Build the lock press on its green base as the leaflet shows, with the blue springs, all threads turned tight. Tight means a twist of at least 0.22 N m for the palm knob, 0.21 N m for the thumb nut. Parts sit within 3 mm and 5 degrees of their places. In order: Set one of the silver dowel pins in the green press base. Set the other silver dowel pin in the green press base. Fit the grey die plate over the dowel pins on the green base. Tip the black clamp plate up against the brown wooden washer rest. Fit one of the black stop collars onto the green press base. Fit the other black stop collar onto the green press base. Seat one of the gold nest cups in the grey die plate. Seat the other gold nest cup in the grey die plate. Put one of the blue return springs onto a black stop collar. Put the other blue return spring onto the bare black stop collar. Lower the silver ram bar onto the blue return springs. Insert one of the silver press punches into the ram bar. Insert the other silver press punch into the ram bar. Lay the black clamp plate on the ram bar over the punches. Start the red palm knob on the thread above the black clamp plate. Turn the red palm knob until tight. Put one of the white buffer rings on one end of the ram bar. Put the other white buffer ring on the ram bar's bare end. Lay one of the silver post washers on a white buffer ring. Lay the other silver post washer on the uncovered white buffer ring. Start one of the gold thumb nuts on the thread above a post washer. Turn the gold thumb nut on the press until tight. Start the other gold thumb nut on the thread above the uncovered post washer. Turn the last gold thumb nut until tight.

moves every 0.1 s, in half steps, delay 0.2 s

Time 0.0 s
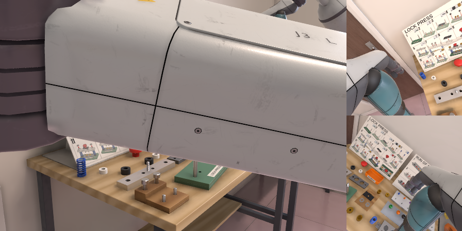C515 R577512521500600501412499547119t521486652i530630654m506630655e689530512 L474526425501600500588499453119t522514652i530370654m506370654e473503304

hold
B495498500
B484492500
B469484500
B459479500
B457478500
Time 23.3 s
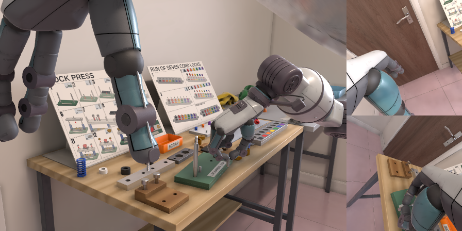C515 R536580450494598520403500475000t524545633i528568635m509555584e644570512 L479523318500600500588500453119t522514652i530370654m506370654e543520211

R472514597500502500500t500502499
R469516585
R471520565
R481524541
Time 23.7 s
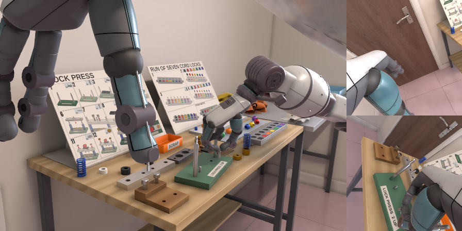C515 R532583473495598520403500476000t525545633i528568635m509555585e656566514 L478524318500600500588500453119t522514652i530370654m506370654e543520211

R490522522t500503498m500500499
hold
Rt500502499
hold
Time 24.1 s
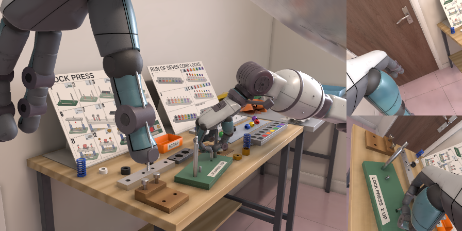C515 R529587479495598520403500476000t525545633i528568635m509555584e657567514 L478524318500600500588500453119t522514652i530370654m506370654e543520211

Rm500500501
R500502500
R500506500
R500508500500498500500
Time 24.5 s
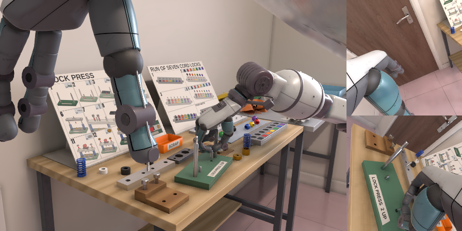C515 R529587479495598520403500476000t525545633i528568635m509555584e657567514 L478524318500600500588500453119t522514652i530370654m506370654e543520211

R500508500
R500508500
R500510500
R500508500
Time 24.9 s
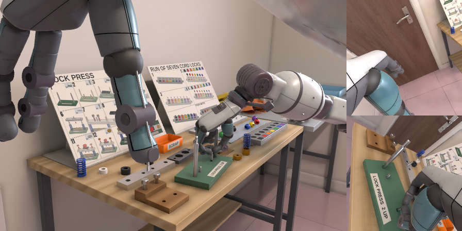C515 R529588479495598520403500475000t525545633i528568635m509555585e657568514 L478524318500600500588500453119t522514652i530370654m506370654e543520211

hold
hold
hold
R500508500
R500514500
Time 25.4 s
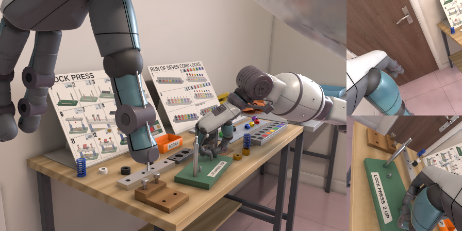C515 R529589479495598520403500475000t525545633i528568635m509555585e658568514 L478524318500600500588500453119t522514652i530370654m506370654e543520211

R500512500
hold
hold
Ri500499499
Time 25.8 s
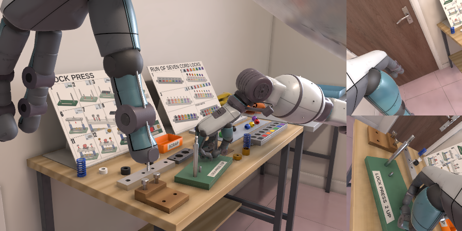C515 R529591479495598520403500475000t525545633i528568635m509555585e658569514 L478524318500600500588500453119t522514652i530370654m506370654e543520211

Rt500501500i500499500
Rt500499500i500501500
hold
Rt500498500i500502500
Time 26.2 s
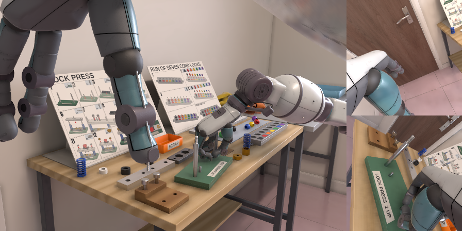C515 R529591479495598520403500475000t525545633i528568635m509555585e658569514 L478524318500600500588500453119t522514652i530370654m506370654e543520211

R500498500t500496500i499506500m500500503
R500482500t500495500i499507500m500500505e498484505
R500462500t500497500m500500506e492480506
R501436502
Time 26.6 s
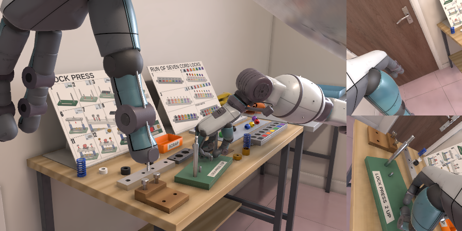C515 R529590478495598520403500475002t525541633i527573635m509555588e658568514 L478524318500600500588500453119t522514652i530370654m506370654e543520211

R500420500m500500503
R500408500
R496406502t500499500i500501500
R488418514497504499500t499496500i499505500
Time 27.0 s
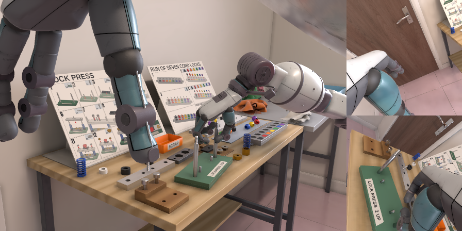C515 R529575479494598520403500475004t524540633i527576635m509555592e654563515 L478524318500600500588500453119t522514652i530370654m506370654e543520211

R475434528495508498500t500492501i499508500
R458458544490510498500t500490501i499510500
R443480561490512498500t500491500i499510500
R436508569488512497500t499490502i498510502e460500493
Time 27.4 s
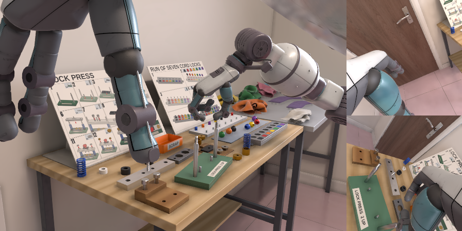C515 R526562482496598518402500479013t524534634i526582635m509555593e648559516 L479523318500600500588500453119t522514652i530370654m506370654e543520211

R435534571488514498500t497489508i498508506e468508492
R443562561489514500500t497488513i497511513
R454582550489514500500t498490514i498508515
R470586532491512499500t502494511i499503511
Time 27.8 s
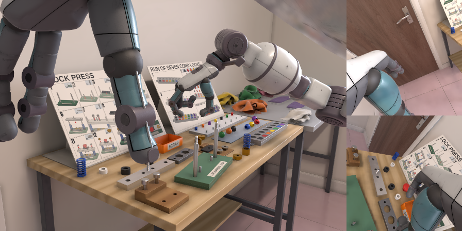C515 R512566497499600508401500489036t522519642i523597643m509555593e638560514 L478524318500600500588500453119t522514652i530370654m506370654e543520211

R484578520494510501500i500500505
R493560509496508502500i500502502
R498542505496504502500t500499501
R500520500
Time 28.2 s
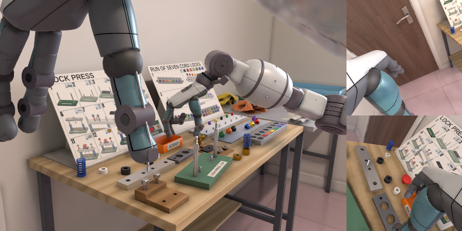C515 R508582502500600502400500496045t523513653i522602654m509555593e639567512 L478524318500600500588500453119t522514652i530370654m506370654e543520211

Rt498499500
hold
R500500500
R500502500
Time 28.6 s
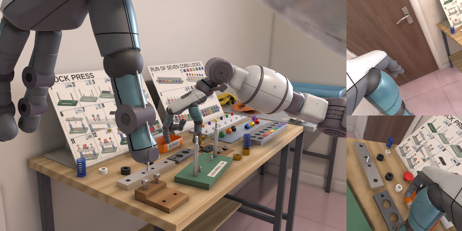C515 R508584502500600501400500496047t521512653i522604655m509555593e640568511 L478524318500600500588500453119t522514652i530370654m506370654e543520211

R501510491
R502518480
R502528475500502500500
R501534478
R500534485
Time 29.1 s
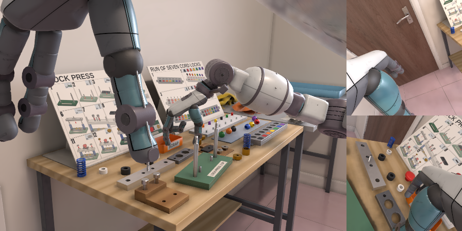C515 R508586500500600501400500496047t521512653i522604655m509555593e640569511 L478524318500600500588500453119t522514652i530370654m506370654e543520211

R499530494
R500522500e507502501
R500516500500498500500
R500506500500486500500
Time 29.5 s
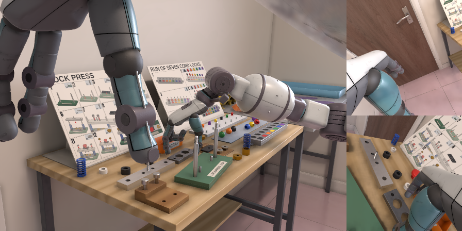C515 R508593497500600501400500497047t521512653i522604655m509555593e641572510 L478524318500600500588500453119t522514652i530370654m506370654e543520211

R500504500500472500500
R501504502500464500500
R501504502500464500500
R499504503499464498500t499499500
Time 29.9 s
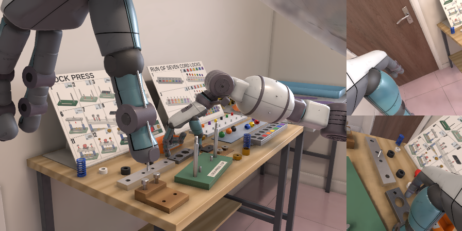C515 R508594497499600501401499488047t522512653i521604655m509555593e641572510 L479523318500600500588500453119t522514652i530370654m506370654e543520211

R499504503499464498500
R498504501500462500500t498499500
R500504500500462500500
R500504500499462498500
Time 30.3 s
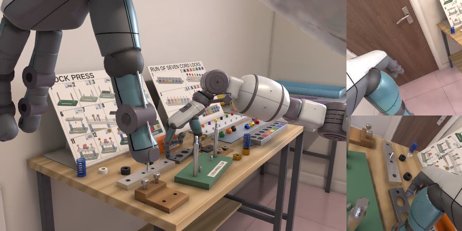C515 R508594497499600501407500464048t523511653i521605655m509555593e639571510 L479523318500600500588500453119t522514652i530370654m506370654e543520211

R501502502499462498500t497501500
R501502502500462500500t497501499
R501502502500464500500
R500502500499464498500
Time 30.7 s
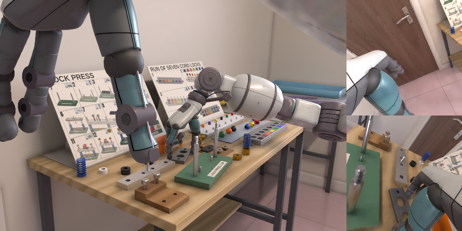C515 R508594497499600501419500441048t522511653i521605655m509555593e634571509 L479523318500600500588500453119t522514652i530370654m506370654e543520211

R500502500499462498500t498501500i501498500e465486493
R500502500502462499500
R501502502502466499500
R500502500501478497500
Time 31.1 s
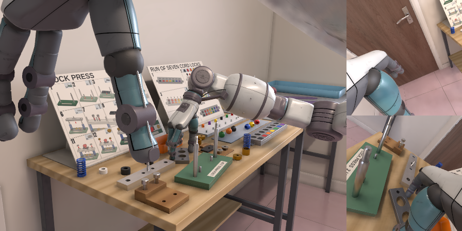C515 R508594497499600500437499422048t521511653i521605655m509555593e628570508 L479523318500600500588500453119t522514652i530370654m506370654e543520211

R500502500501494497500t499502500i501498500
R500502500499512498500t500502500
R500502500500524500500
R501502502502520499500t501501500
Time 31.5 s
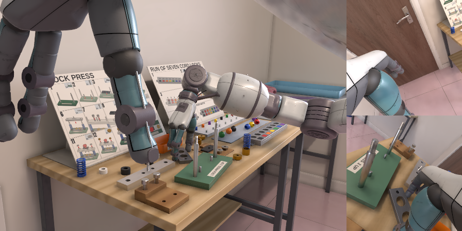C515 R508594497499600500450500413048t520511653i521604654m509555593e623568507 L478524318500600500588500453119t522514652i530370654m506370654e543520211

hold
Rt501499500
hold
R498500501i499500500
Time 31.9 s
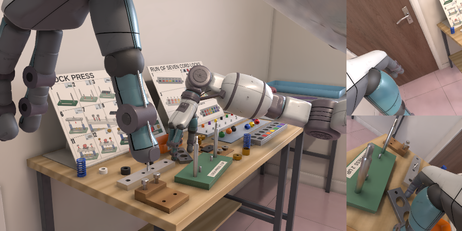C515 R508594497500600500440500420046t520513653i522604654m509555593e626569507 L479523318500600500588500453119t522514652i530370654m506370654e543520211

R499490503
R499478503500504500500t501500500i499498497
R499474503500518500500t501504494i500495491
R500482504500530500500t502508486i502493486
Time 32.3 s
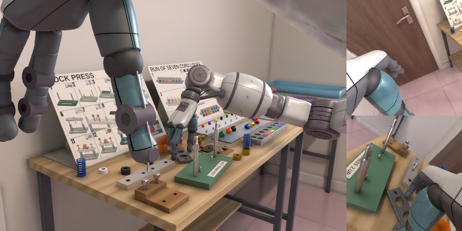C515 R508592498500600500440500420046t521512653i521602654m509555593e626568508 L478524318500600500588500453119t522514652i530370654m506370654e543520211

R501488508500536500500t502510483i501497492
R502490510501538502500t501504490i501497492
R501492513501538502500t500501498i501498498
R501494513501538502500t500502500i501496497m500500497e533494512
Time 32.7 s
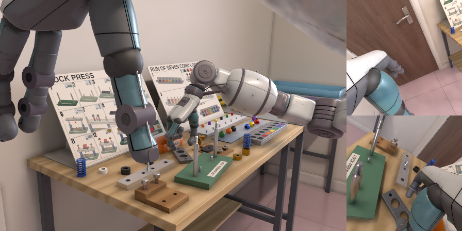C515 R508589499500600501425500434032t524522638i523596642m509555593e629568509 L479523318500600500588500453119t522514652i530370654m506370654e543520211

R502496514500538500500t500501497i500499497m499500500
R502498514498538501500t500501500i500499500m499500500
R501504513498536501500t500502500i500499500m500500497
R500506511501534502500t500499501i500500499m500500501
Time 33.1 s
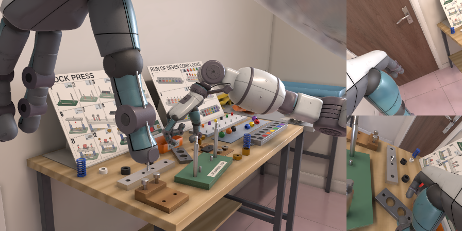C515 R508588502500600501408500460029t524524636i524592637m508555592e637567511 L479524318500600500588500453119t522514652i530370654m506370654e543520211

R499504507501522502500t500501499i500498498m500500499
Ri500499499m500500497
R500500500500500500500t501499498i500501500m500500502
hold
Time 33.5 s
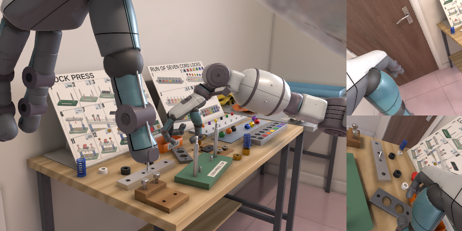C515 R508589503499600500403499475028t524524636i524591636m508555591e640568512 L479523318500600500588500453119t522514652i530370654m506370654e543520211

R499502498t500499499
R498510490
R498518479
R495530474
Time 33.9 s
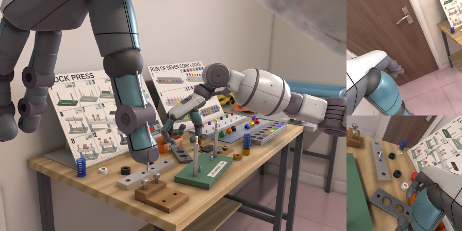C515 R508590503499600501403500475029t524523634i524592636m508554593e640568512 L479523318500600500588500453119t522514652i530370654m506370654e543520211

R493536475
R496538485
R499534494
R500524500
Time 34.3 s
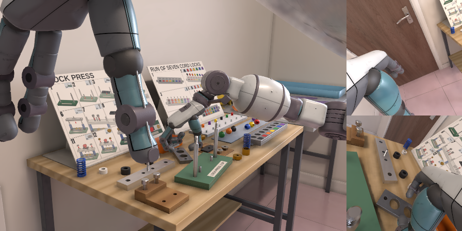C515 R507596498500600501403500475029t524524634i524592636m508554593e640571510 L478524318500600500588500453119t522514652i530370654m506370654e543520211

R500514500
Ri500501500
hold
Rt500501499i500499499
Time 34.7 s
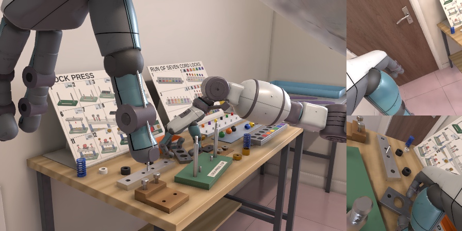C515 R507599498499600501403499475029t524524634i524592636m508554593e641573510 L479523318500600500588500453119t522514652i530370654m506370654e543520211

R500506500t500505499i500496500
Rt500508499i501492500
Rt500499500i501490501
Rt500500499i500499500
Rt501504498i501498498m500500498
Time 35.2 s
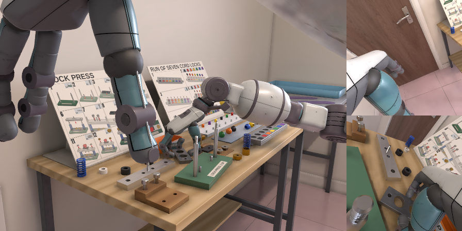C515 R507599498499600500403499475024t524527634i525589635m508554593e641573510 L479524318500600500588500453119t522514652i530370654m506370654e543520211

Rt501511497i501495497m500499496
Rt501512497i501491497
Rm500500496
Rt501511498i502490498m500500496
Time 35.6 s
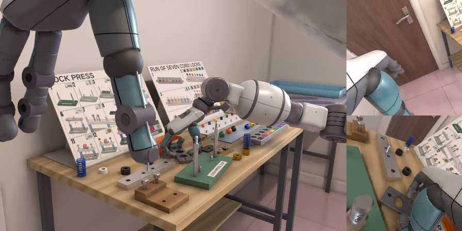C515 R507600498499600500403499475023t524528633i525587634m508554591e641573510 L479524318500600500588500453119t522514652i530370654m506370654e543520211

Rm500500496
Rm501500496
Rm501500496
R500500500
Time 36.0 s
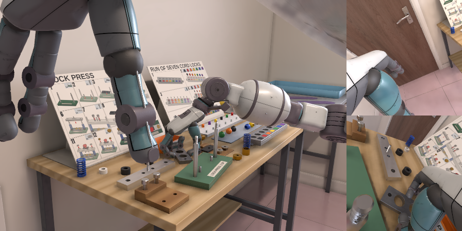C515 R507599498499600501403499475022t524528633i526587634m508554586e641573510 L479523318500600500588500453119t522514652i530370654m506370654e543520211

R499488498502502499500m500500496
R499472494502506499500
R494450481500516500500e490478507
R491434465500526500500t501511496i501489496m500502499
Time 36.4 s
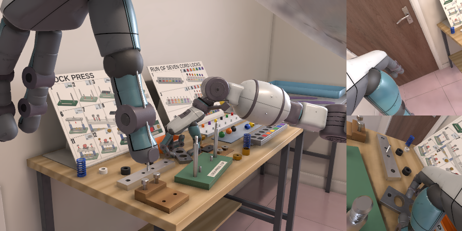C515 R507599498500600501403500476022t524528634i526587635m509554581e640572510 L478524318500600500588500453119t522514652i530370654m506370654e543520211

R488432442500534500500
R490442426500538500500
R502456419500538500500
R520468420501538502500
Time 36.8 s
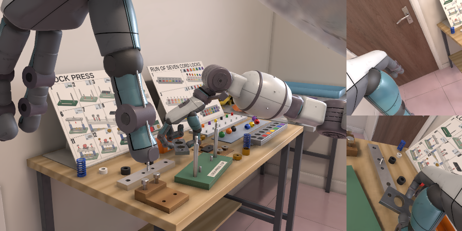C515 R506588491500600501400500492022t524529634i525587635m509556579e637569511 L479523318500600500588500453119t522514652i530370654m506370654e543520211

R546482428501538502500
R564494442500536500500
R577508461499536498500
R576520474499534498500
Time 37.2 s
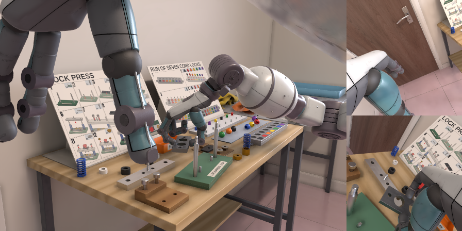C515 R511581474499600501403499523022t524529633i525587635m509556579e635570510 L478524318501600500588500453119t522514652i530370654m506370654e543520211

R557530486499526498500e536510504
R534532492499516498500e525508502
R516522497499508498500
R504508500
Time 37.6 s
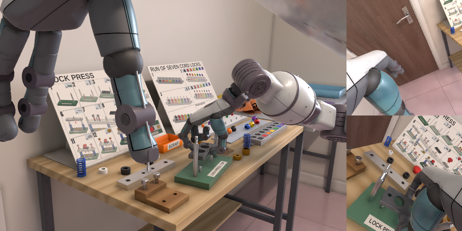C515 R524586469499600501410499543023t524528633i525587635m509556579e643573510 L479523318500600500588500453119t522514652i530370654m506370654e543520211

hold
hold
R500502500
R500508500500498500500
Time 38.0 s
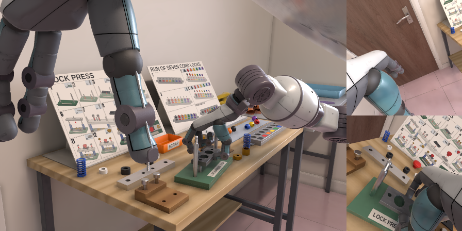C515 R525588468499600501411499545023t524528633i525587635m509556579e643573510 L478524318500600500588500453119t522514652i530370654m506370654e543520211

R499510498
R500510500
R500510500
R500510500
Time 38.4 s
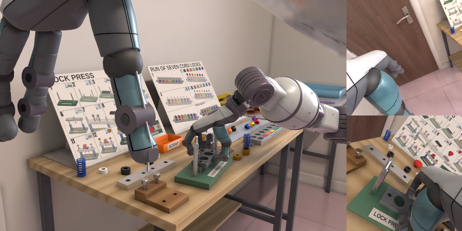C515 R525590468499600501410499544023t524528633i525587635m509556579e644574510 L478524318500600500588500453119t522514652i530370654m506370654e543520211

hold
R500500500
hold
hold
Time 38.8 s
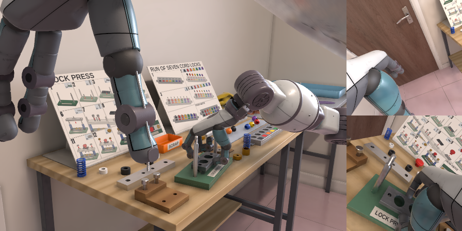C515 R525592468499600501410499544023t524528633i525587635m509556579e644575509 L478524318500600500588500453119t522514652i530370654m506370654e543520211

R500502500
R500508500
R502512499
R502510499
hold
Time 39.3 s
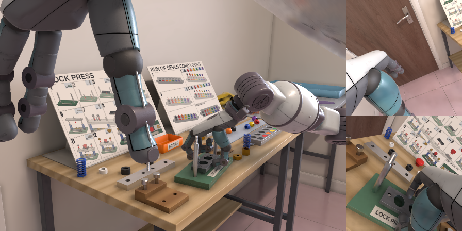C515 R525593468499600501410499544023t524528633i525587635m509556579e644575509 L478524318500600500588500453119t522514652i530370654m506370654e543520211

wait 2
R500500500t500505498i501494498
Rt500499500i500499500
Ri500501500
Rt500499500
Ri500501500
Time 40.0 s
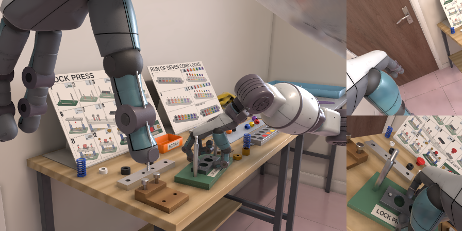C515 R525594468499600501410499544024t524527634i525588635m509556579e645576509 L478524318500600500588500453119t522514652i530370654m506370654e543520211

R500498500t500499500i500501500
R500482500t500496500i499504500
R501458502500504500500t500498500i500502500
R503430507500512500500t500496502i499504502m500499502
R506410515500522500500t497494508i499503506m500499507e465464509
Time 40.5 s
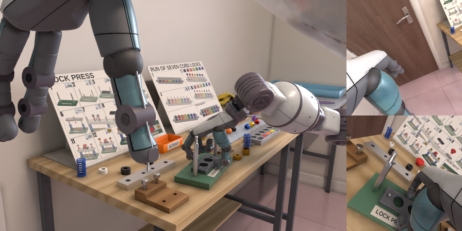C515 R525590468499600501411499545029t524524634i525592635m509556579e644575509 L478524318500600500588500453119t522514652i530370654m506370654e543520211

R511402530499528498500t496492513i497508513m500498509e466454512
R518404547501530497500t498492514i498507515m499499509
R526416567502532499500t502494511i499503511m499500506e499452518
R534434584502532499500i500500505m500501504e529434527
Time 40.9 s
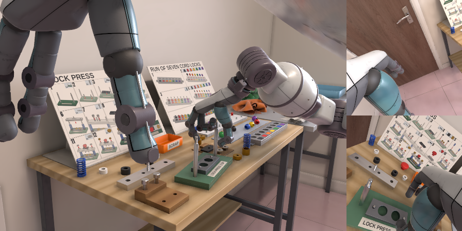C515 R527574473499600500419499558039t521517645i522599646m509554587e639569511 L478524318500600500588500453119t522514652i530370654m506370654e543520211

R539462596499532498500t500497503i500503502e554440529
R541486602499532498500e561462522
R541520600500530500500t499500500m500500501
R536544594502530499500t499501499
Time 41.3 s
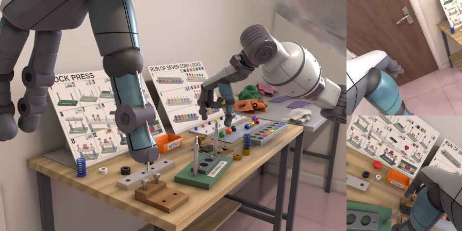C515 R534562490500600500434500575047t523511654i522603654m509555592e644557516 L479524318500600500588500453119t522514652i530370654m506370654e543520211

R530572576502532499500
R523584558500530500500
R516584537500526500500e528522495
R509574520502522499500e515520496
